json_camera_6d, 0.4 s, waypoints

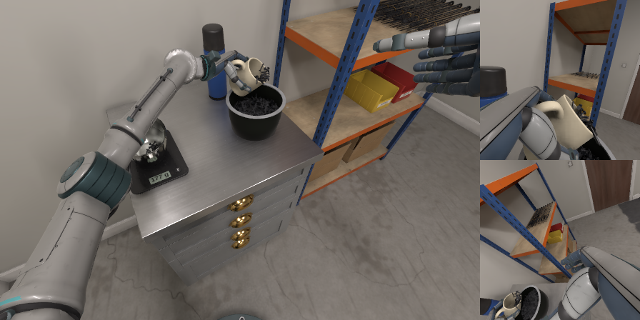R 234 -149 323, -52 -24 82, 85 -7 52, 93, tips 15 -10 122, 21 103 119, 4 105 123, -13 105 119, -28 101 98. L 31 -254 706, 78 39 49, -19 89 -41, 70, tips 13 -3 123, 21 -90 123, 3 -86 123, -13 -87 119, -27 -87 105. Camera 571, 0 -64 -77
{"right": {"position": [0.234, -0.149, 0.323], "rotation": [0.065, -0.968, -0.243, 0.850, -0.074, 0.522], "gripper": 0.093, "thumb": [0.015, -0.010, 0.122], "index": [0.021, 0.103, 0.119], "middle": [0.004, 0.105, 0.123], "ring": [-0.013, 0.105, 0.119], "little": [-0.028, 0.101, 0.098]}, "left": {"position": [0.031, -0.254, 0.706], "rotation": [0.598, -0.229, -0.768, -0.188, 0.891, -0.412], "gripper": 0.070, "thumb": [0.013, -0.003, 0.123], "index": [0.021, -0.090, 0.123], "middle": [0.003, -0.086, 0.123], "ring": [-0.013, -0.087, 0.119], "little": [-0.027, -0.087, 0.105]}}

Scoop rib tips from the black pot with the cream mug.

{"right": {"position": [0.234, -0.149, 0.323], "rotation": [0.066, -0.968, -0.243, 0.850, -0.073, 0.522], "gripper": 0.093, "thumb": [0.015, -0.010, 0.122], "index": [0.021, 0.103, 0.119], "middle": [0.004, 0.105, 0.123], "ring": [-0.013, 0.105, 0.119], "little": [-0.028, 0.101, 0.098]}, "left": {"position": [-0.024, -0.236, 0.687], "rotation": [0.624, -0.257, -0.738, -0.144, 0.890, -0.432], "gripper": 0.055, "thumb": [0.019, -0.058, 0.105], "index": [0.020, -0.063, 0.122], "middle": [0.004, -0.069, 0.120], "ring": [-0.012, -0.082, 0.119], "little": [-0.027, -0.086, 0.106]}}
